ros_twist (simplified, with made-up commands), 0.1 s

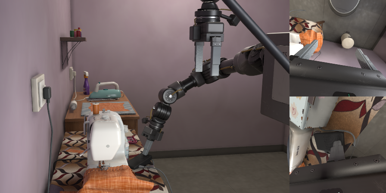R 445 -615 788, 38 5 -92, -66 -68 -31, 0. L 383 -17 1225, 0 0 -100, 0 100 0, 110. Camera 689 804 1293, -16 -97 -16, -99 17 0

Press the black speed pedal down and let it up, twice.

right_twist: {linear: {x: -0.006, y: -0.004, z: 0.103}, angular: {x: 0.00, y: 0.00, z: 0.00}}
right_gripper: {position: 0.000}
left_twist: {linear: {x: 0.000, y: -0.001, z: 0.000}, angular: {x: 0.00, y: 0.00, z: 0.00}}
left_gripper: {position: 0.110}
